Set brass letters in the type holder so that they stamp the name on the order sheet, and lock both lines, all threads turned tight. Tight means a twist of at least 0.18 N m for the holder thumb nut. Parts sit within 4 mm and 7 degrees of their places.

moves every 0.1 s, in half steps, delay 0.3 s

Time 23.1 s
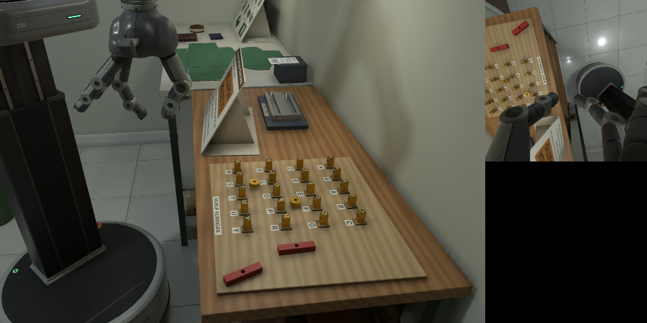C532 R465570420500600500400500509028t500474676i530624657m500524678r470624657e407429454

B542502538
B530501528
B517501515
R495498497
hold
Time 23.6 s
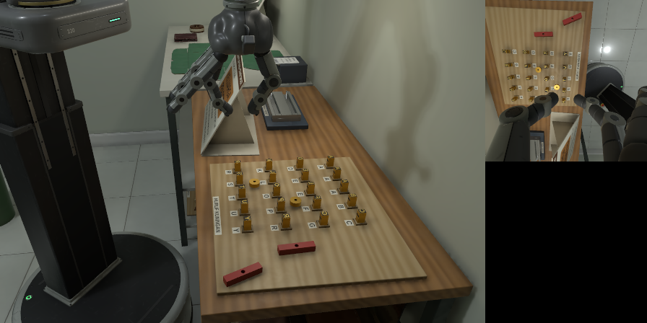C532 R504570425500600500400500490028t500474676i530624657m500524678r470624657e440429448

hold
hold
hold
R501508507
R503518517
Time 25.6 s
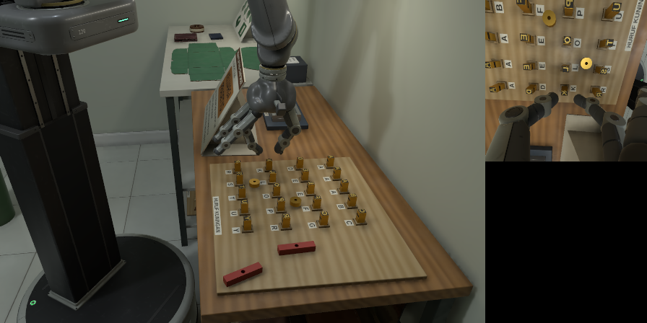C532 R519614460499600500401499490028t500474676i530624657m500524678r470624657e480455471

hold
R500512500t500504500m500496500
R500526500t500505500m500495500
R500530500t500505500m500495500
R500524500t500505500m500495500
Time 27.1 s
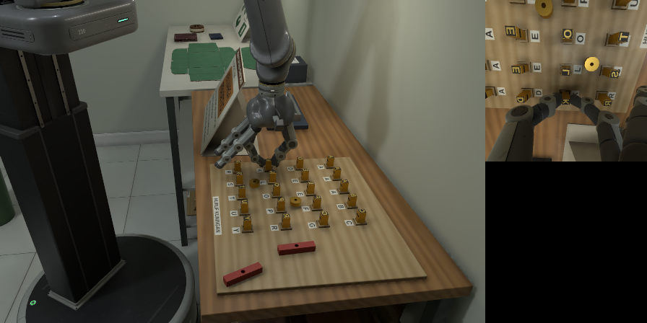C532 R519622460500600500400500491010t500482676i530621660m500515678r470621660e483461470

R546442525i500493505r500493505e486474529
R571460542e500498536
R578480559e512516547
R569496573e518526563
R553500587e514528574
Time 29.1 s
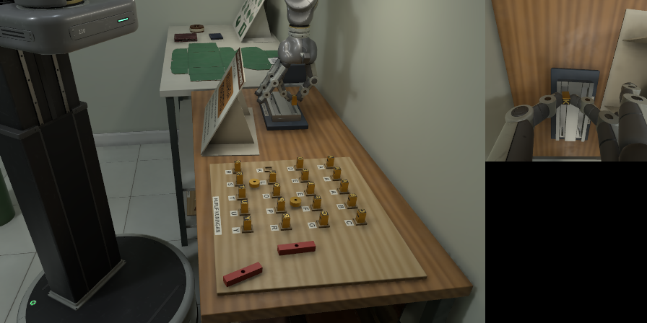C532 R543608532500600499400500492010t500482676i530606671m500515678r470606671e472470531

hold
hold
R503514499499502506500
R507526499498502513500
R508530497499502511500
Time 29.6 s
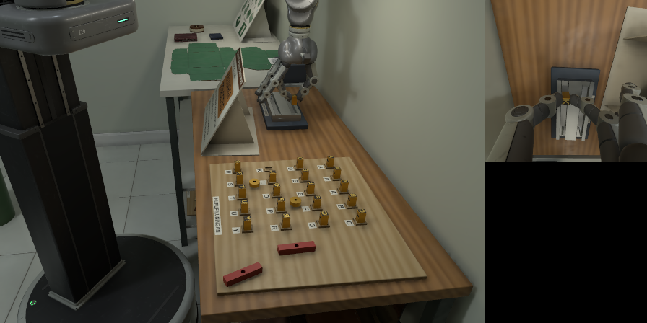C532 R543608532500600500400500492010t500482676i530606671m500515678r470606671e472470531

R504526497
R498520499
R498516499
R499512497
R500508496
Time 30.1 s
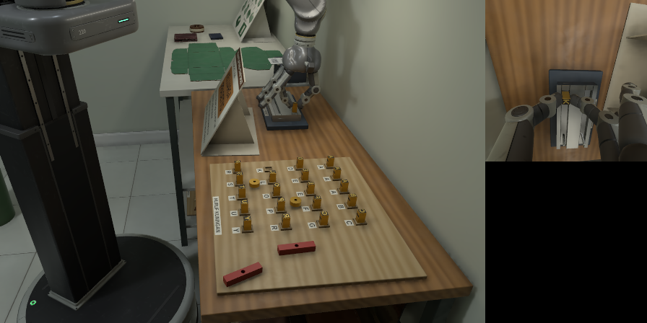C532 R544615532493600499400493494010t500482676i530606671m500515678r470606671e476478531

hold
R501502498
R500502500
hold
hold
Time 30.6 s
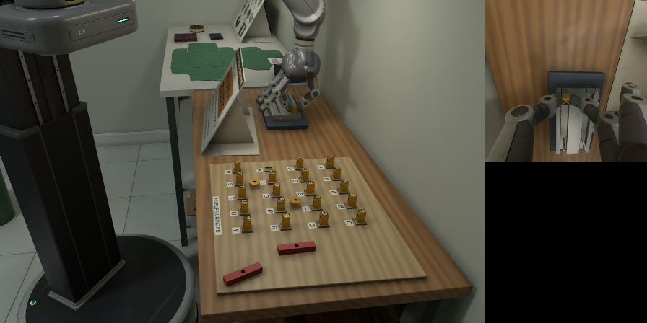C532 R544617531493600500400493494010t500482676i530606671m500515678r470606671e476480531

Rt500505498i500501499m500491497r500501499
R498498499t500499500i500501500m500499500r500501500
Rt500498500i500501500m500501500r500501500
R500492500t500497500m500503500
R501474498t500497500m500504500
R499456488501500498500t500493500i500505497m500507500r500505497
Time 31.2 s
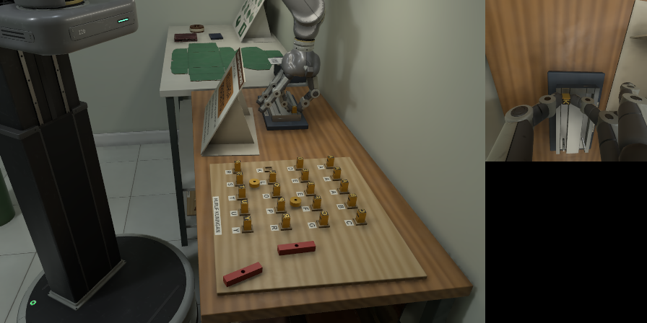C532 R544617531493600500400493494012t500481676i530605672m500516678r470605672e476480531

R497460452i500508495r500508495
R497474413499500497500i500514489r500514489
R497490391
R496496388501498498500i500509493r500509493
R493500389i500508493r500508493
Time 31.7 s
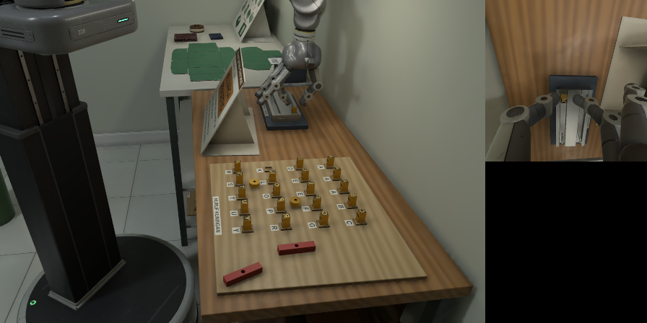C532 R543609524495600500400495493025t500475676i530611668m500523678r470611668e475473528

R495498390i500508493r500508493
R495500390498498499500i500505496r500505496
R496500388499498497500i500505496r500505496
R494500387i500505496r500505496
R496498388i500503497r500503497
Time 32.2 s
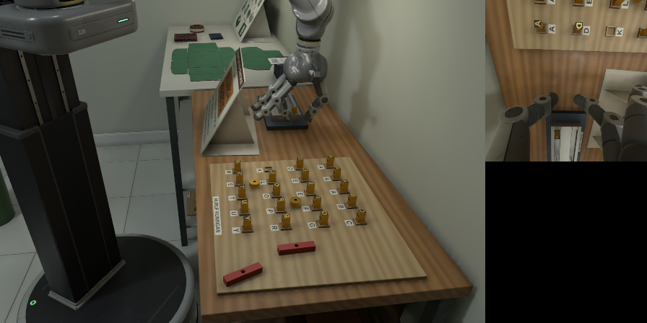C532 R542608494496600500400496492028t500473676i530619662m500524678r470619662e480467513

R495500390501500498500e514496427
R494504392499498497500e513498426
R495516403i500501499r500501499
R497530422501500498500
R499534453
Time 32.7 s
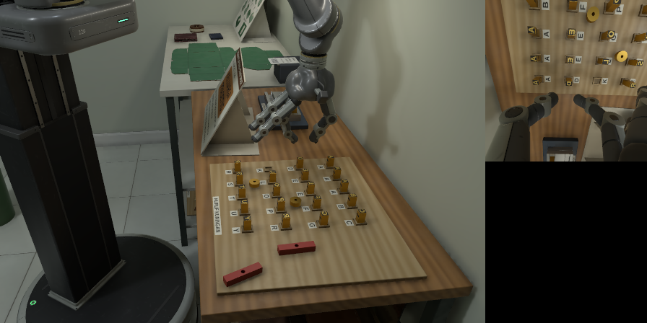C532 R541609463498600500400498491028t500473676i530624658m500524678r470624658e484465495

R499526479499500497500
R499514497
R499504502
hold
hold
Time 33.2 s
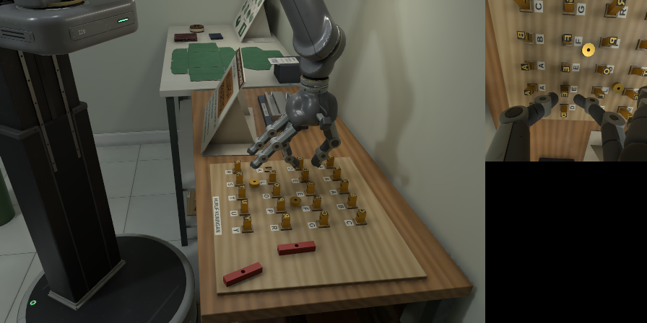C532 R540616448499600500400499490028t500473676i530624657m500524678r470624657e488470482

R500512500t500504500m500495500
R500526500t500505500m500494500
R500530500
R500524500t500505500m500494500
R500512500t500505500m500494500
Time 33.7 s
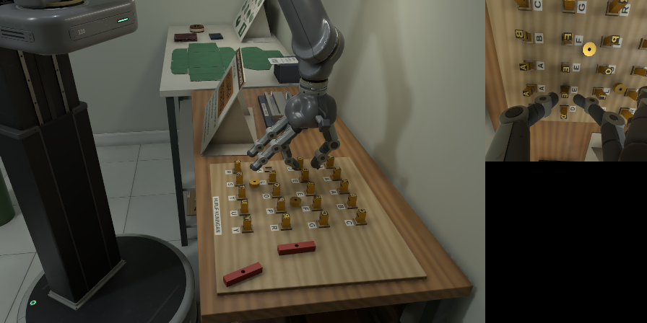C532 R540618448500600500400500490025t500475676i530624657m500522678r470624657e488471482

R498506499t500505500m500494500
Rt500501500m500494500
Rt500503498i500499501m500493497r500499501
Rt500508497i500493506m500487494r500493506
R500500500t500512495m500483491
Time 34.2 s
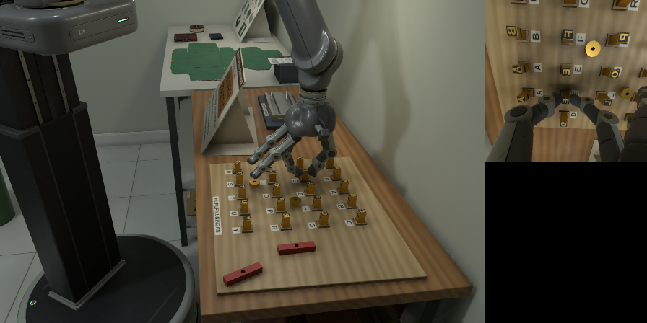C532 R540622448500600500400500490012t500480676i530624657m500515679r470624657e490474481

R500488500i500492506r500492506
R501472503t500512496i500492506m500483493r500492506
R500450513t500512496i500492506m500483493r500492506
R501434530i500492505r500492505
R501442561i500492505r500492505
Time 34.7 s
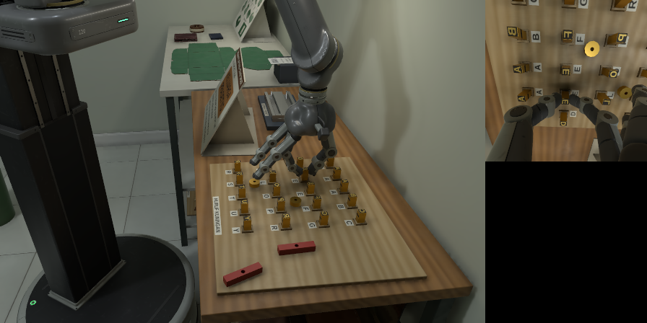C532 R540621448500600500400500490010t500481675i530616664m500514678r470616664e490474481

R504460589i500492505m500482492r500492505
R503480605i500492505r500492505
R504494607i500492505r500492505
R502500608500502500500
R503500609
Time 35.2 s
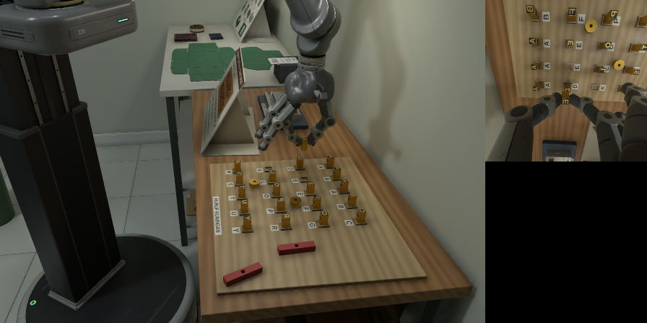C532 R541607464500600500400500490009t500481675i530605671m500514678r470605671e484463492

R503500609e484506559
R504500607e483508556
R504500607e482512558
R503500609
R503500609
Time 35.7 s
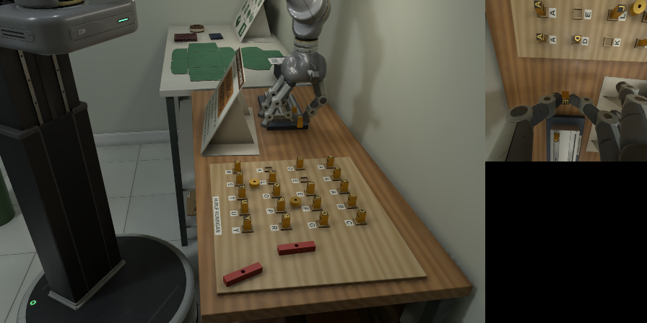C532 R542607494500600500400500492009t500481675i530598675m500514678r470598675e479463510

R503500606
R503500597
R503502584
R502504559500502500500
R501504534
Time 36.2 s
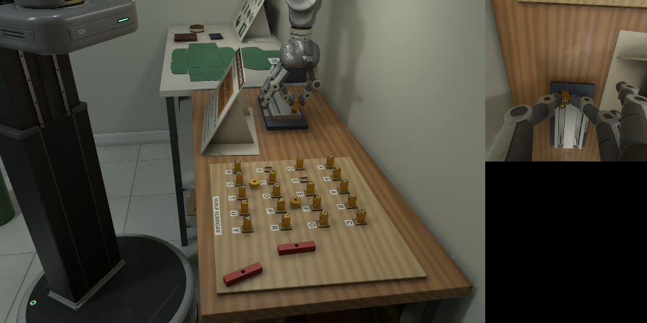C532 R543607524500600500400500491009t500481675i530598675m500514678r470598675e473468527

R502504514
hold
hold
hold
R499512497501498503500
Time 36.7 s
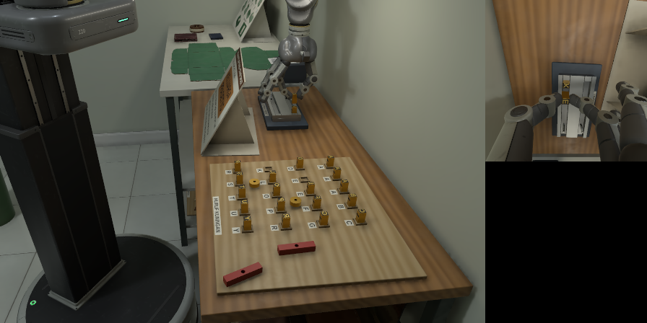C532 R543608536500600499400500492009t500481675i530598675m500514678r470598675e471472534

R499526497499496506500
R499530497
R499526497
R498520499
R499516497
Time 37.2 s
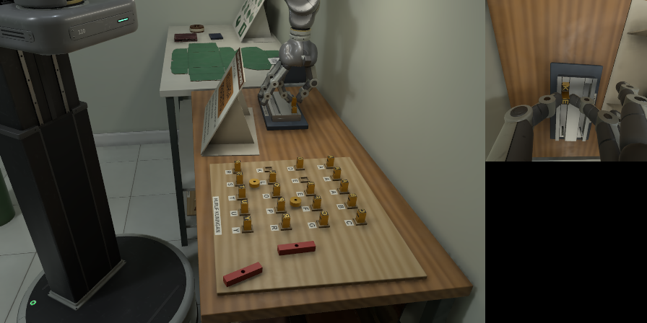C532 R543612535497600499400497491009t500481675i530598675m500514678r470598675e472475534

R502512496
hold
R499502497
R498502499
hold
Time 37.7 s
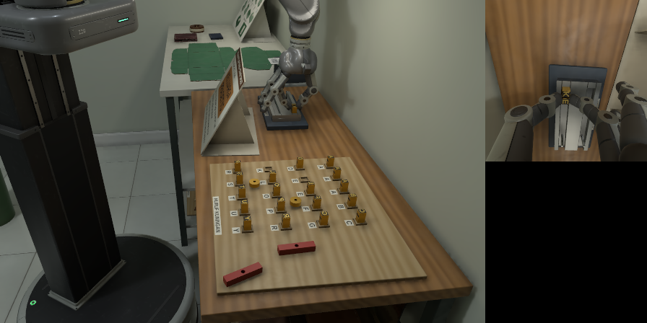C532 R543617535497600499400497491009t500481675i530598675m500514678r470598675e474479534

hold
Rt500508497m500486494
R500498500t500503499m500495498
Rt500499500m500501500
R501492498t500498500m500502500
R500472496t500497500m500503500
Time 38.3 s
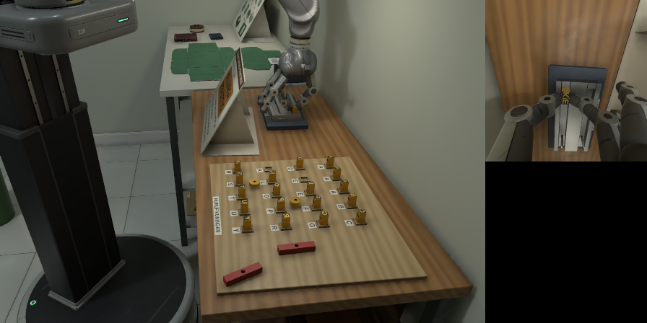C532 R543617535497600499400497491010t500481675i530598675m500514678r470598675e474479534

R504456488t500496500m500503500
R518460455t500493500i500513492m500509500r500513492
R534476419t500495500i500519488m500507500r500519488
R536490397i500519487r500519487
R523498391i500514490r500514490
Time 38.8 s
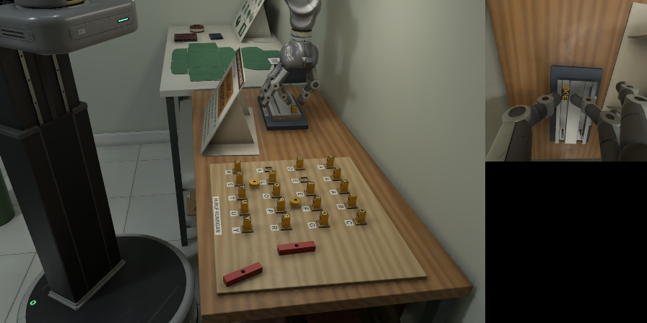C532 R544611533497600499400497490017t500478676i530598675m500518679r470598675e473475533

R501500391501500498500i500510492r500510492
R483500391e516470437
R469498393i500503497r500503497
R458498396
R452500400i500501499r500501499
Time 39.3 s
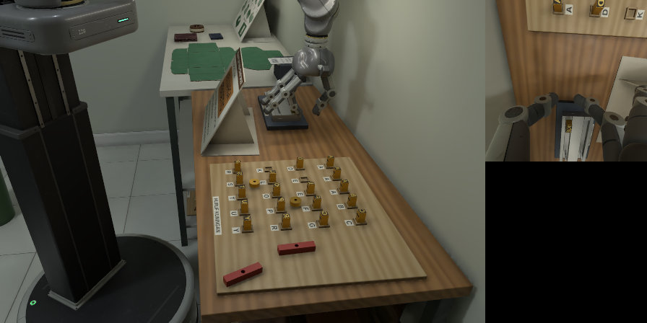C532 R549609504498600500400498491028t500474676i530622659m500524679r470622659e480472519

R446500402i500504496r500504496
R445500401500500500500
R446498402501500498500i500504496r500504496
R446500403
R446504403
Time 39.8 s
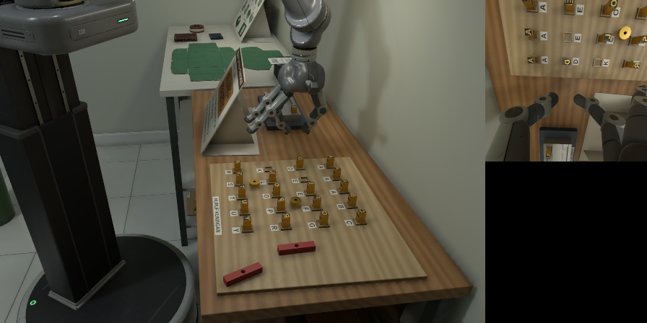C532 R536609476498600500400498491028t500474676i530622659m500524679r470622659e481463502

R452516413i500504496r500504496
R460528428
R476532459498500499500i500503497
R490528484
R497516496
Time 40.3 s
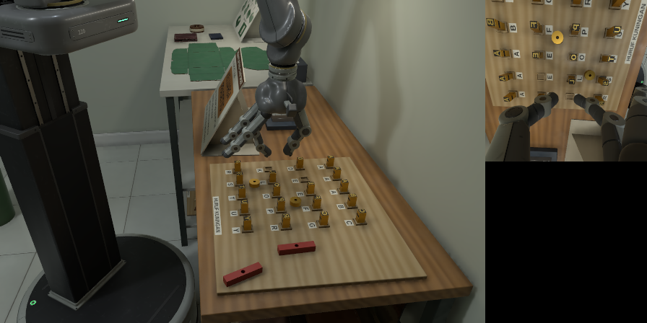C532 R522611450499600500400499491028t500474676i530622659m500525679r470622659e481457483

hold
hold
Ri500503497
hold
hold
R500514500t500505500i500504496m500494499r500503497
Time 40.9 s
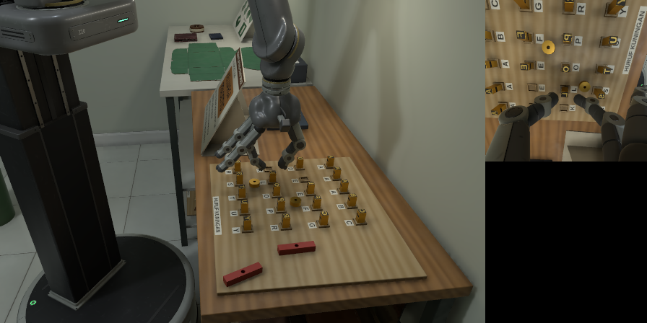C532 R520616446500600500400500490028t500474676i530621660m500525679r470622659e483460478

R500526500
R500528500m500494500e509518482
R501522498t500505500m500495500r500503497e507514481
R499514497t500505500m500495500e504510491
R500506500m500495500e504506497
R500502500t500502500m500495500e501502498
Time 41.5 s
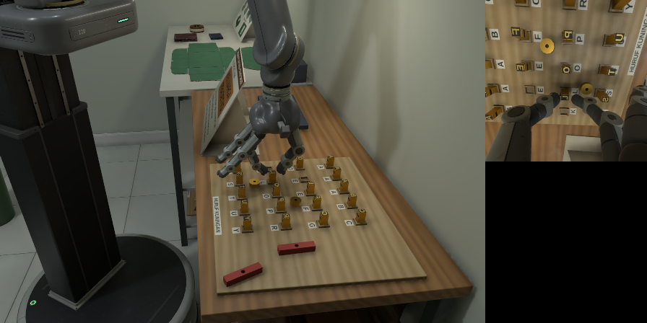C532 R520620447500600499400500490019t500478676i530620661m500519678r470621660e485463476

Rt500503499i500504496m500494498r500503497e501502498
Rt500507497i500501499m500488495r500499500
R500498500t500511495i500496503m500483492r500496503
R500488500i500494505r500494505
R502472501t500512496i500494505m500483493r500495504
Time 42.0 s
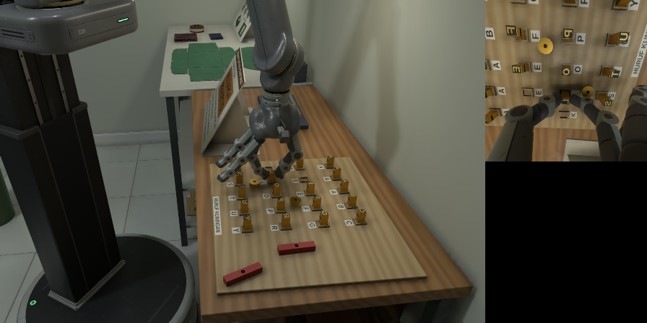C532 R520622446500600500400500490012t500481676i530620661m500515679r470620661e486465475

R510448507i500496503m500483492r500496503
R521432520i500497502
R546442541i500497502r500497502
R568462561
R572484574
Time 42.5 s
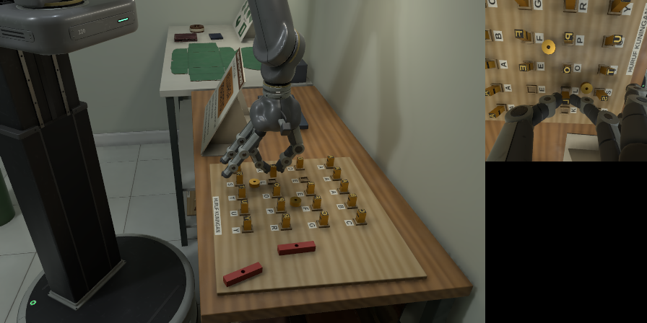C532 R521616447500600500400500490009t500482675i530611668m500515678r470611668e483460477

R565496584i500498501r500499500
R550500597
R534500602501502498500i500498501r500498501
R521500609i500497502r500495503
R511500608i500496502r500494504
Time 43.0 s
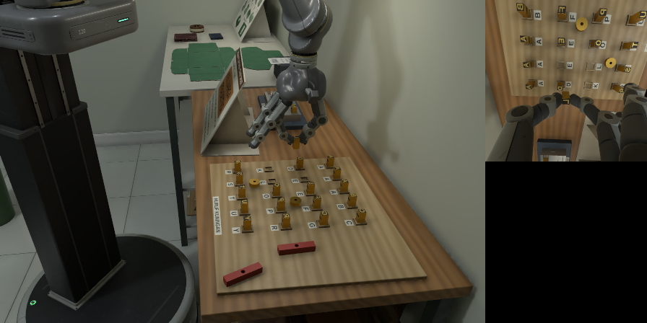C532 R537607464500600500400499491009t500482676i530608670m500515678r470608670e483461494

R503500609
R501498610
R501500610i500497501r500500499
R501500610i500496502r500502499e480512553
R499500609i500496502r500501499
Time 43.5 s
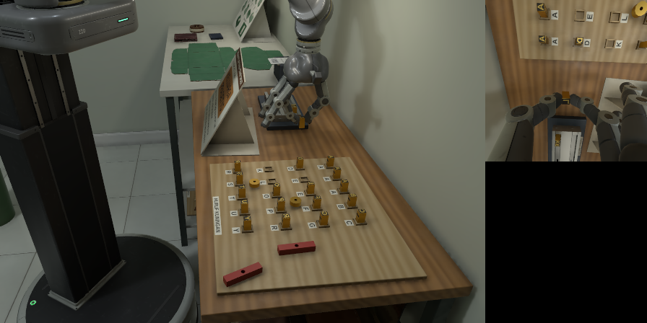C532 R543607494500600500400500492009t500482676i530603673m500515678r470602674e479464512

R500500607i500496502r500498501
R499500600r500499500
R499502587502502501500r500498501
R499504560
R501504534i500498500r500497501
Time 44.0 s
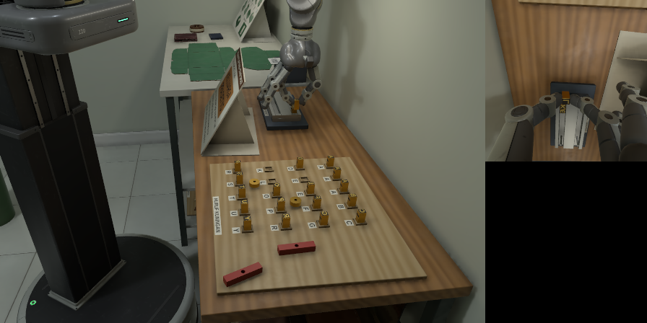C532 R543607524500600500400500492009t500482676i530598675m500515678r470602674e473468528

R500502513e493510514
R500500504e495506511
Rr500497501e499500502
hold
R501502498
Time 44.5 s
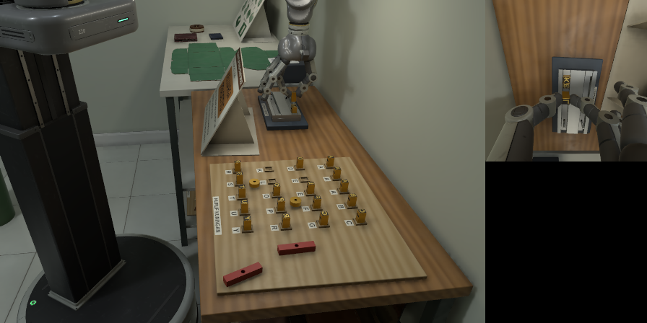C532 R543608539500600500400500492009t500482676i530595676m500515678r470598675e470473536

R501512498498500504500
R499526497498500508500
R500530496499500506500
R501526498
R500520500500500500500
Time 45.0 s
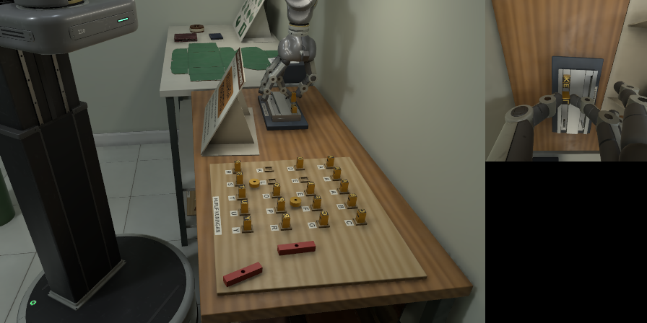C532 R543609539499600500400499492009t500482676i530595676m500515678r470595676e470474536

R498516499
R499512497
R500506496
R499502497
R501502498
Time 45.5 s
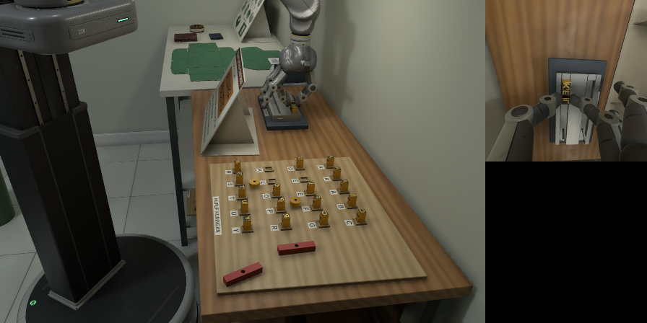C532 R543616538496600499400496492009t500482676i530595676m500515678r470595676e473480536

hold
R500500500
hold
hold
hold
